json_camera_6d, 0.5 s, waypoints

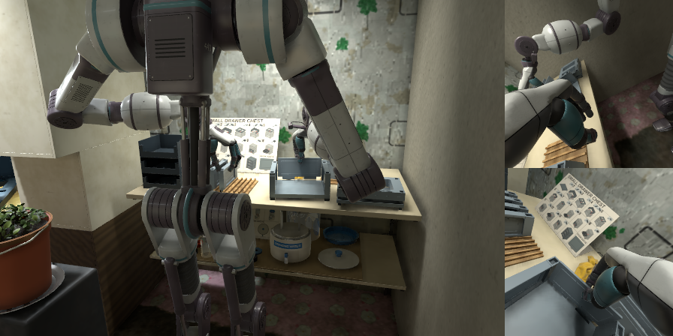R 211 -40 1527, 4 93 35, -17 -34 92, 0, tips 25 50 153, 27 69 155, 6 66 153. L -109 -5 1345, 4 96 27, -99 0 14, 27, tips 21 -34 153, 30 -81 154, 6 -82 154. Base. Camera 1253, -3 -96 -27
{"right": {"position": [0.211, -0.040, 1.527], "rotation": [-0.984, 0.102, -0.147, -0.174, -0.342, 0.924], "gripper": 0.000, "thumb": [0.025, 0.050, 0.153], "index": [0.027, 0.069, 0.155], "middle": [0.006, 0.066, 0.153]}, "left": {"position": [-0.109, -0.005, 1.345], "rotation": [-0.135, 0.269, -0.953, -0.990, 0.003, 0.141], "gripper": 0.027, "thumb": [0.021, -0.034, 0.153], "index": [0.030, -0.081, 0.154], "middle": [0.006, -0.082, 0.154]}, "base": [0.000, 0.000, 0.000]}

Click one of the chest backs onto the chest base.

{"right": {"position": [0.211, -0.039, 1.528], "rotation": [-0.984, 0.099, -0.148, -0.173, -0.356, 0.918], "gripper": 0.000, "thumb": [0.016, 0.081, 0.137], "index": [0.029, 0.043, 0.142], "middle": [0.006, 0.057, 0.149]}, "left": {"position": [-0.109, -0.005, 1.345], "rotation": [-0.135, 0.269, -0.954, -0.990, 0.002, 0.141], "gripper": 0.027, "thumb": [0.021, -0.034, 0.153], "index": [0.030, -0.082, 0.154], "middle": [0.006, -0.082, 0.154]}, "base": [0.000, 0.000, 0.000]}
